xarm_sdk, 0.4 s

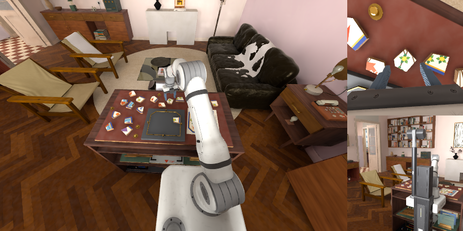R 694 217 885, -1 0 -100, 46 -89 0, 66. Base. Head 3 52. Camera 0 154 1530, 62 3 -78, 5 -100 0
arm.set_servo_cartesian([693.7, 217.5, 884.9, -179.9, 0.3, 27.1])
arm.set_gripper_position(513)
base.move(0.0, 0.0, 0.0)
head.move(3.0, 51.6)

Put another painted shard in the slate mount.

arm.set_servo_cartesian([699.7, 219.6, 883.5, -180.0, 0.0, 27.7])
